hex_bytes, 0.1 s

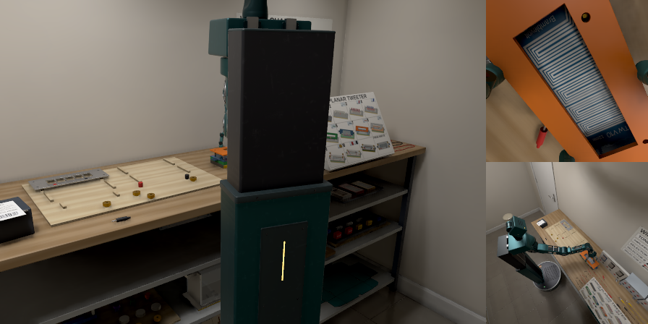R -14 441 1670, -1 100 1, -39 1 -92, 129, tips 0 -72 154, 66 38 152, -60 35 153. Base. Camera 503, 1 29 96, 100 -2 0

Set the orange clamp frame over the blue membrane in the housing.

7F97FB80C8008008003B8800800800800800800800800800800800800
